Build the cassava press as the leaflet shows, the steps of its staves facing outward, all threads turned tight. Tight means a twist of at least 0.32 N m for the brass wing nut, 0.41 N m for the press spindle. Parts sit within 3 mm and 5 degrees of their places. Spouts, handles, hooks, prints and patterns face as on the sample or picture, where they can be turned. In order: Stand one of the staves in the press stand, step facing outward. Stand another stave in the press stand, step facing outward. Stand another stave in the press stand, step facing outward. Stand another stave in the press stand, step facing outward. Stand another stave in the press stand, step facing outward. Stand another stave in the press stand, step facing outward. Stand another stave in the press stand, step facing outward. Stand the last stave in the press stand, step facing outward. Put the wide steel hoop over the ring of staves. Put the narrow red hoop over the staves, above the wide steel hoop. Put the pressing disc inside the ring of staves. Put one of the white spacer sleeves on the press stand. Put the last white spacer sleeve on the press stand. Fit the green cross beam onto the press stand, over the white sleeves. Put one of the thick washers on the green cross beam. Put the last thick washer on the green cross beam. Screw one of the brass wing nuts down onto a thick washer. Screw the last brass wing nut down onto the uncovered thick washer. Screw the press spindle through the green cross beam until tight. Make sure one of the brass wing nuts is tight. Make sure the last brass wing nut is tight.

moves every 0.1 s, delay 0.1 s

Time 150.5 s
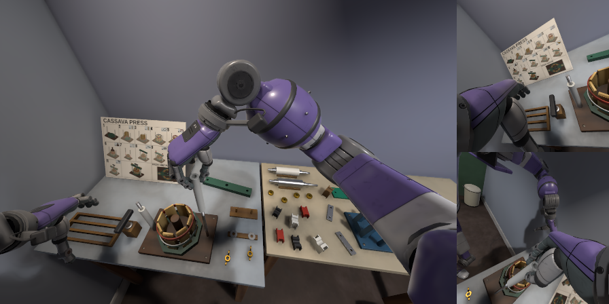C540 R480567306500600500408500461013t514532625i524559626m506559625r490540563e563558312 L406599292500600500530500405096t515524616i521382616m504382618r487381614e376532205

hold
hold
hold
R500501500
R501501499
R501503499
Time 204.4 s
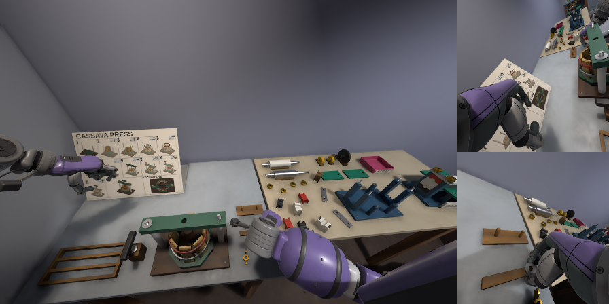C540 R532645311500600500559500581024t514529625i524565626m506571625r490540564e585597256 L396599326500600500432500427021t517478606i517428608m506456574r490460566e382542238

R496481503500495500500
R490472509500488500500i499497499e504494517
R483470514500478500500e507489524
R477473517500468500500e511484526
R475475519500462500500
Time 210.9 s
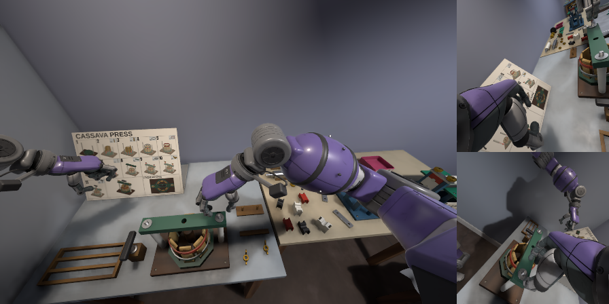C540 R493592302500600499400499490036t515521625i524572625m506572625r490540566e586569296 L396599326500600500432500427021t517478606i517428608m506456574r490460566e382542237

Rt500480501i496522502m499479479
Rt500472499i494526499m500474461
Rt500475497i494522496m501483457
Ri495512496m501494473
Rm501498491
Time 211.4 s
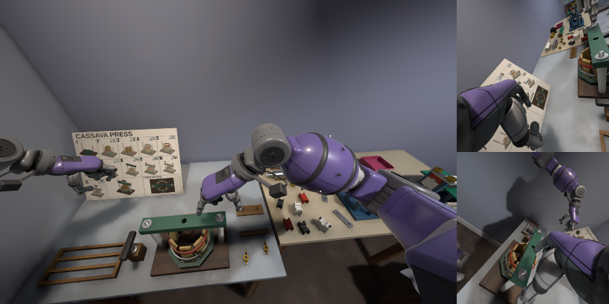C540 R493592302500600499400499490069t515490624i516604624m506544577r490540566e586569296 L396599326500600500432500427021t517478606i517428608m506456574r490460566e382542237

Rm500500497
Rm500500498
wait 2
R500504495t501509501i500489502
R499509488500499500500t501514501i500483502
R499518476500497500500t500515501i500483502
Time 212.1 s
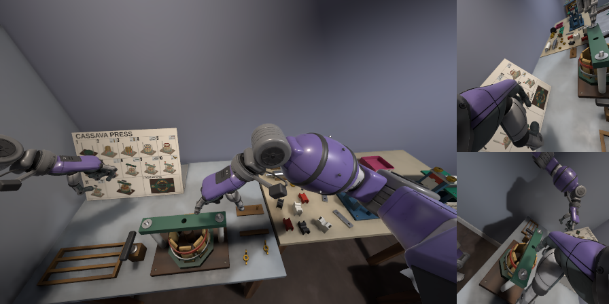C540 R493593301500600499400499491068t515490623i515603624m506543574r490540566e586569296 L396599326500600500432500427021t517478606i517428608m506456574r490460566e382542237

R500526468501495500500t500513500i500487500
R504536462500493500500t500514500i500488500
R509541464500492500500t500513500i500489500
R515542474500492500500t500512500i500488500
R520539488500492500500t500510500i500495500
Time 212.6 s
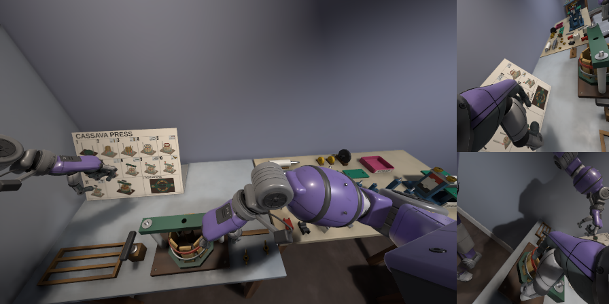C540 R496611283500600500402500479030t515515624i515577626m506543574r490540566e592576285 L396599326500600500432500427021t517478606i517428608m506456574r490460566e382542237

R528539503500492500500t500508500i500495500
R533539514500492500500t500502500i500493499
R532537518500493500500t501515496i502478494m500500498r500500498
R526535516500494500500t500500499i500499500m500501500r500500501
R517527511t501513497i502490498m500500499r500500499
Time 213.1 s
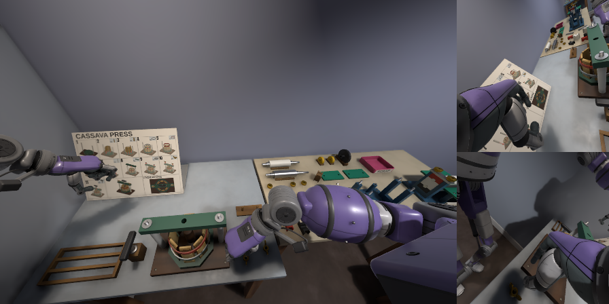C540 R511631287500600500406500466007t515530623i516559623m506543573r490540565e602570278 L396599326500600500432500427021t517478606i517428608m506456574r490460566e382542237

R508518506t500494502i499510503m500500501r500500501
R503509502
hold
hold
hold
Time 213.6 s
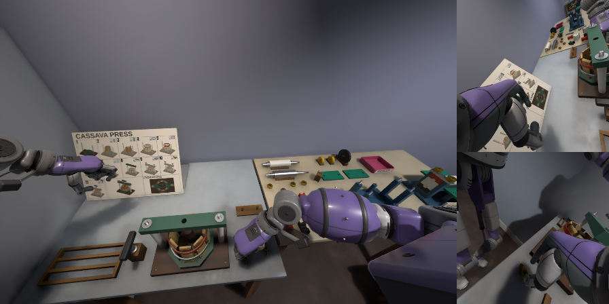C540 R514638290500600500407500464016t515525624i515568626m506544574r490540566e602571277 L396599326500600500432500427021t517478606i517428608m506456574r490460566e382542237

hold
R499504500500499500500
R499508500
R500512499e497502501
R500514499t500504500i500496500
R500512500501500500500t500506500i500494500
